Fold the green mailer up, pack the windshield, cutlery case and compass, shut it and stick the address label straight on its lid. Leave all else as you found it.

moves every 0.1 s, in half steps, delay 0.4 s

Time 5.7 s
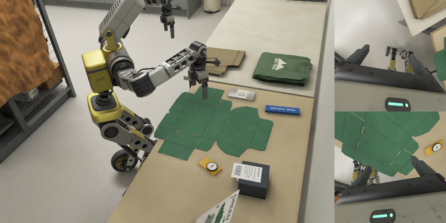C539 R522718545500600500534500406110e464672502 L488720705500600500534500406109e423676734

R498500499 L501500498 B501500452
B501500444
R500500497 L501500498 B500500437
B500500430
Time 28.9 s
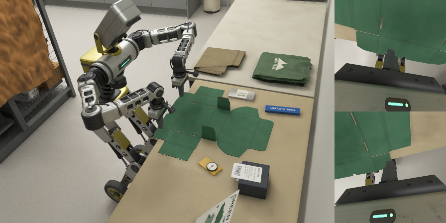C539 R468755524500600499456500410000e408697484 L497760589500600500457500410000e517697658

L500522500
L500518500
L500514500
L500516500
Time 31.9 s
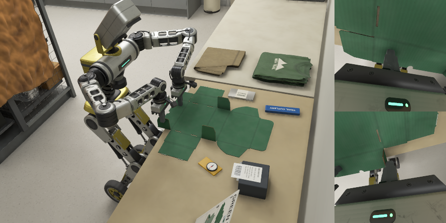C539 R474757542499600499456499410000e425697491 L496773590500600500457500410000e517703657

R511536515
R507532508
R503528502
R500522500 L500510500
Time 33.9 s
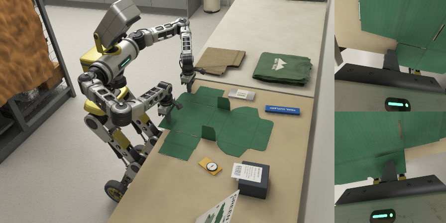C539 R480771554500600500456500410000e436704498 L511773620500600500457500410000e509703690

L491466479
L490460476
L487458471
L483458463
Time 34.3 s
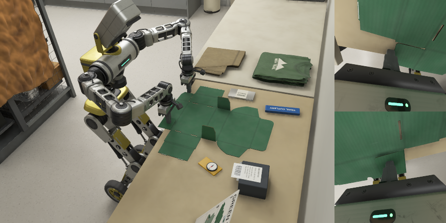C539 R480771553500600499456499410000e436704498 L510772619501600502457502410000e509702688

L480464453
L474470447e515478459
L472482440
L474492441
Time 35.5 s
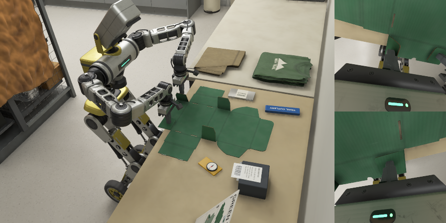C539 R480771553500600499456499410000e436704498 L499761595500600500457500410000e516697663

L499528494
L501522498
L500518500
hold
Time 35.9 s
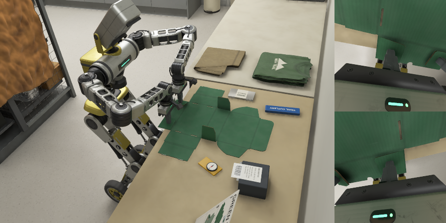C539 R480771553500600499456499410000e436704498 L497769590500600500457500410000e517702658

hold
L502492501
L506462502
L512424501e497454508
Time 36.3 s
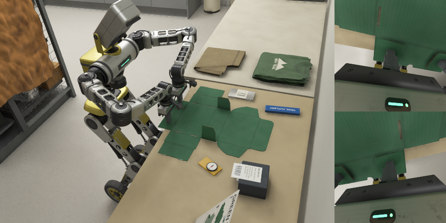C539 R480771553500600499456499410000e436704498 L496771590500600499457499410000e517702658

R500514503 L520406497
R499500504 L543414489
R498484506 L566436484500500500540
R498460506 L586462484500500500540
R494442505 L596488483500500500540
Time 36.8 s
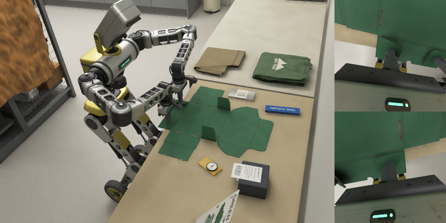C539 R480771553500600499456499410000e436705498 L498760590500600500457500410000e516695659

R489440505 L597518486500500500540
R484442505e492462497 L584542490501500498540
R471450506 L555570496501500498529
R460460503 L526590499
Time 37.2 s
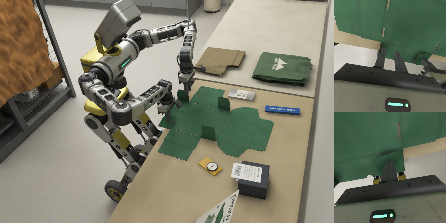C539 R479765554500600500456500410000e436701497 L513748586500600499457499410049e516692658

R451482496 L510588500
R447504491 L503568500
R455528487 L500544500
R466544485 L498528499
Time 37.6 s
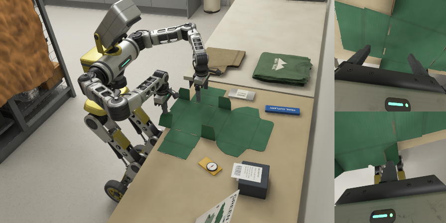C539 R474754556500600500456500410000e433694496 L528758585499600500457500410107e517699655

R481544486 L498522499
R491534489 L500522500e500504497
R498520493 L499528502e500506497
L499534502
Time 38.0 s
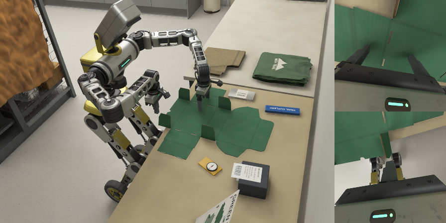C539 R465754554500600500456500410000e428695492 L529771585500600500457500410107e517703655

R503504500 L499536502
hold
hold
hold
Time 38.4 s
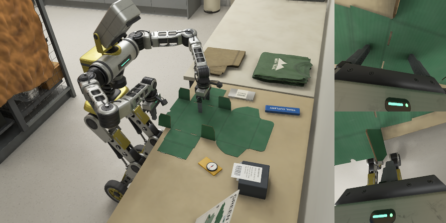C539 R462762552500600500456500410000e425699491 L529773585501600500457500410107e517704654

R509520511500504500500
R515534521500506500500
R519516511
R520488497502502501500
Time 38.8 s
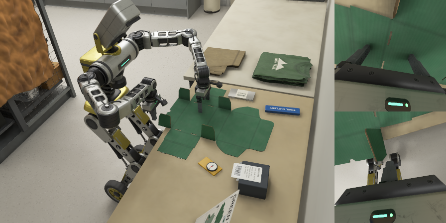C539 R462762552500600500456500410000e425699491 L529773585501600499457500410107e517704654

R524470488
R529464484
R537462480
R546464477
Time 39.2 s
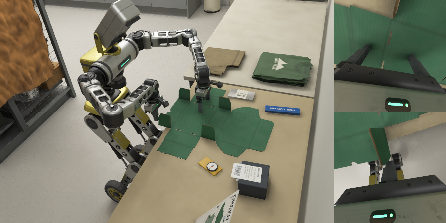C539 R465764554499600500454500411000e429701493 L529773585501600500457500410107e517704654

R552472473
R557478470
R559488466
R561498468e513490509
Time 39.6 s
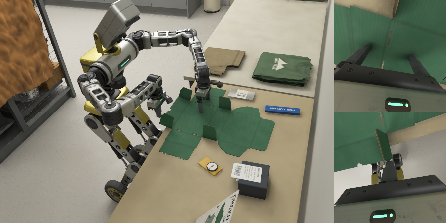C539 R469757552499600501454500411000e429698493 L529773584501600499458500409107e517704654

R557510470e516494512
R551518470498500499500e512510507 L496536505500504503500
R543526475e514512508 L496534505496508495500
R534528480e511514505 L498532503492510484500
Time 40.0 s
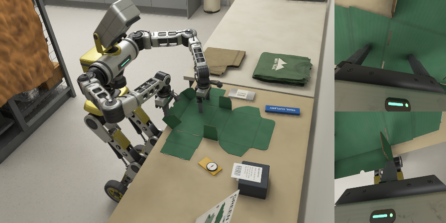C539 R480752546499600501454500411000e430696494 L529773584501600499458500409107e517704654

R518524489e506510505 L499534504489510477500
R506518495e502504501 L499534504487510473500
Re500504500 L502534504487510471500
R502510497 L503536502487508471500
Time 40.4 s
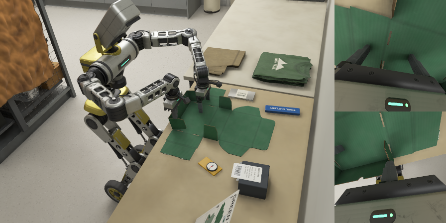C539 R490753541501600500454500411000e434696496 L529772584505600497458500409107e517703655

R509490491500500500500 L510536500486508472500
R523468482498500499500 L515538496488508476500
R555462466498500496500 L513538499493506485500
R580472454496500495500 L508540503496502492500
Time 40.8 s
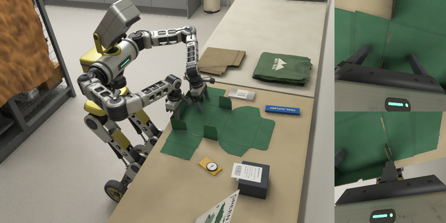C539 R492754540501600500453500412000e434696496 L529772584527595487457500410107e517703660

R595486448496500492500 L504540505
R599494449494500491500
R602500448494500491500
R599502449496500492500
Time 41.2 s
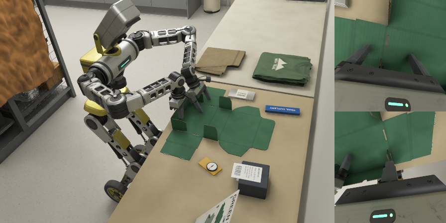C539 R499748535503600499453500412000e435694498 L531771583539590479453500412107e517703663

R590504454496500492500
R581506460495500494500
R572516466495500494500
R562548473496500492500
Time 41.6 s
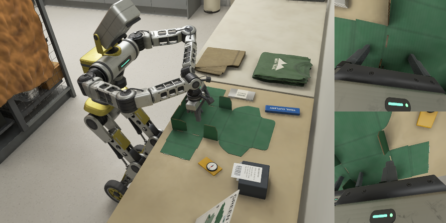C539 R522746523510599495453500412000e447695509 L531771583539590479453500412107e517703663

R549574481496498492500
R528578488495498494500
R512562497496500495500
R504536498
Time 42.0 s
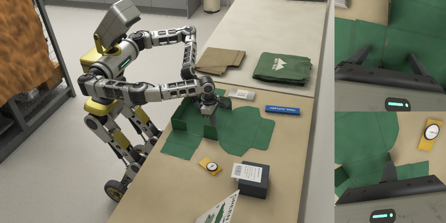C539 R537750515514599493453500412000e458698524 L531771583539590479453500412107e516703663

hold
hold
hold
hold
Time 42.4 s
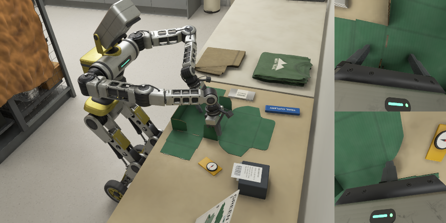C539 R540762514518598491453500412000e459705527 L531771583538590479453500412107e516703663

hold
hold
R504504501
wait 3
R507518508500496500500
R509528514500492500500
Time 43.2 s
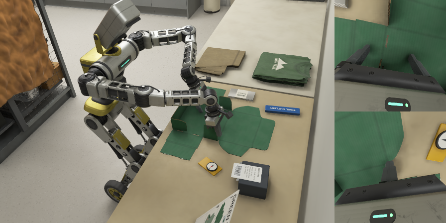C539 R540762514518598491453500412000e459705527 L531771583538590479453500412107e516703663

R502512514
R491486509
R483474510
R479466512
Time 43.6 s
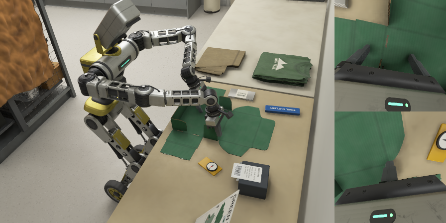C539 R541764516519598491455500411000e460706528 L531771583538590479453500412107e516703663

R472464514
R464468518
R456474523
R450486525499498502500
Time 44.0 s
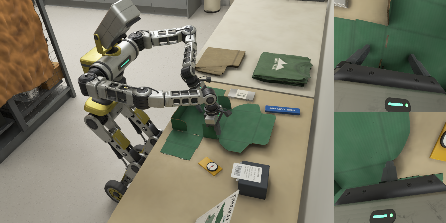C539 R539761518519598491457500410000e456703520 L531771582538590479453500412107e516703663

R445496524497500498500
R443508528496500492500
R444520526494500491500
R448530524494500491500 L503540510500496497469
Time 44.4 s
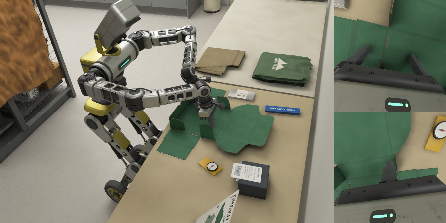C539 R531752522521597490457500410000e449697510 L531771582539590478452499412107e516703663

R454540519495500494500
R465544514498500496500e479504482 L500538510498496499460
R480542503500500500500e488508489 L501530516500492500460
R495536494e498514496 L505522524502490501471
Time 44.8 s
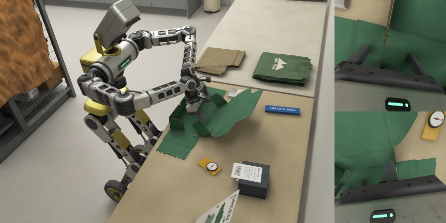C539 R520750527530594486457500410000e439695500 L531771582539590478452500412106e516703663

Re503514500 L506520519498492499500
L505520514497496498500
hold
L501520506
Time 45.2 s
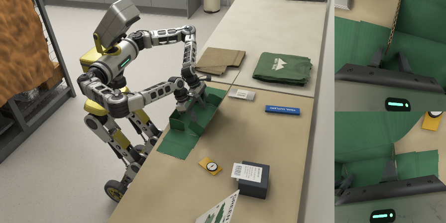C539 R513751531536592484458501409000e436694498 L532771584539590480455500411027e516703664

R499532492499502504500
R475530504503506512500
R453528517507510520500
R461520519509508521500
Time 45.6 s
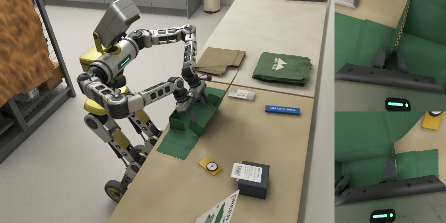C539 R513752531535592485457501409000e436694498 L532771586540590481457499410026e516702665

R478510514510504520500
R487508508510500520500
R490508507509500519500
R494506505506500512500
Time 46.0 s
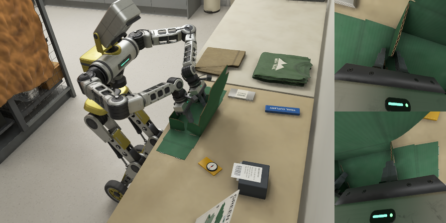C539 R507755533526596487453500412000e436695497 L532771586539590481457499410026e516702665

hold
hold
hold
L501520506500500500474
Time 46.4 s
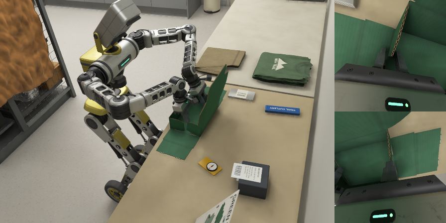C539 R504755535514599492453500412000e437696498 L532771586539590481457499410026e516702665

hold
hold
hold
R498494493
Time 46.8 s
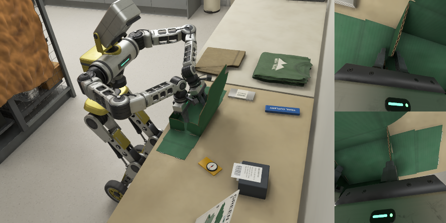C539 R503755535512599494453500412000e437696499 L532771585539590481458499409009e516702665

R490472483500500503500
R477466461502500504500
R461482435504500505500
R452498413502500507500
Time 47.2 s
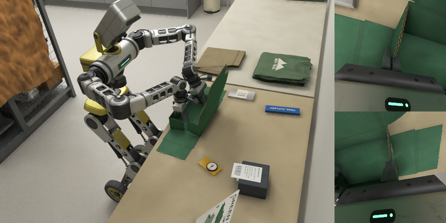C539 R503755535512599494453500412000e437696498 L533771585538590480456499410002e516702666

R450504409504500508500
R447510410504500508500
R447514410502500507500
R451528415502500507500
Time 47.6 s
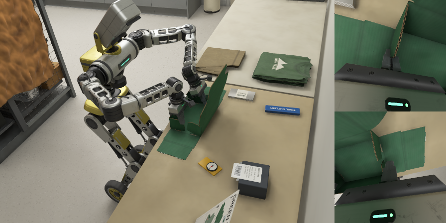C539 R497750525509599495453500412000e430694494 L533771586538590480456499410002e516702666

R455548425502500507500e449512485
R466562445502500507500
R481560471
R494546488500500503500
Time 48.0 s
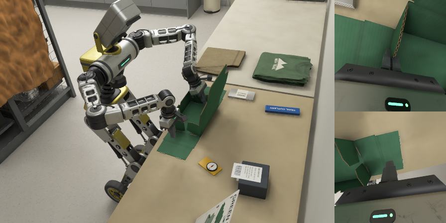C539 R484754503504600498453500412000e412697485 L533771586538590480456499410002e516702666

R500522497
R502506501
hold
hold
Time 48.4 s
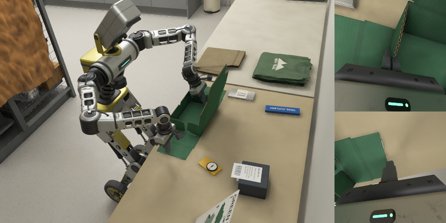C539 R478765495500600500453500412000e408701484 L533771586538590480456499410002e516703666

hold
hold
R500498500
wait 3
R506474502498500499500
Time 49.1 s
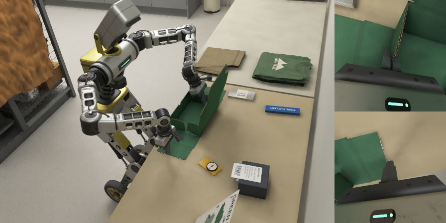C539 R478766495500600500453500412000e408701484 L533771586538590480456499410002e516703666

R515448511498500496500
R532436531498500493500
R551440549496500492500
R566452563494500491500
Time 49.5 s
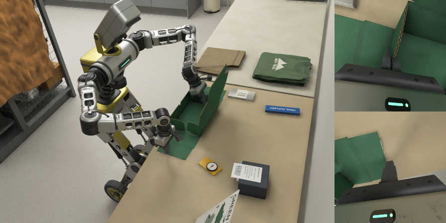C539 R478765495500600499453500412000e408700484 L533771586538590480456499410002e516703666

R571466572494500491500
R575474574495500489500
R573478576497498490500
R571490579496498492500e573486543
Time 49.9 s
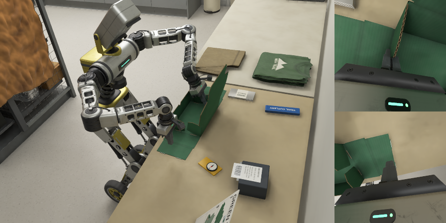C539 R486752503506600497453500412000e416695487 L533771586538590480456499410002e516703666

R564504579494500491500e569492545
R545524560496500492500e544502532
R524540535498500493500
R511534513
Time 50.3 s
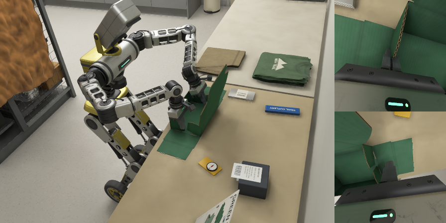C539 R500747517512599494453500412000e427693492 L533771586538590480456499410002e516703666

R502524504
R497518500
R497516500
hold
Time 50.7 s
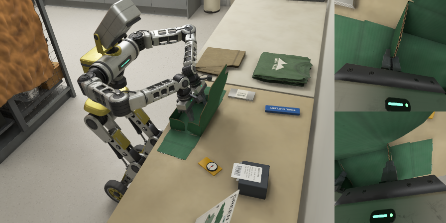C539 R510751531518598490453500412000e438694500 L533771586538590480456499410002e516703666

L499520504500496497511
hold
R498510499 L500520507502498497500
R497514500
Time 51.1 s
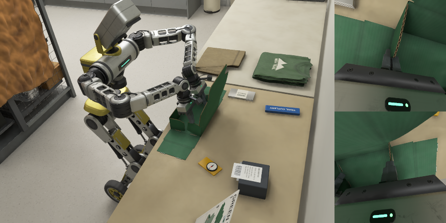C539 R510754531519598490453500412000e438695499 L533771586538590480456499410002e516703666

R494516501 L500520507501498498500
R493518502
R494518501
R497516500
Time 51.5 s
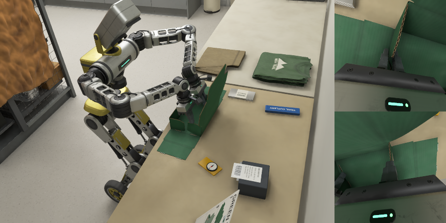C539 R510754531519598490453500412000e438695499 L532771585539590480456499410013e516703666

hold
hold
hold
L500520507501498498487
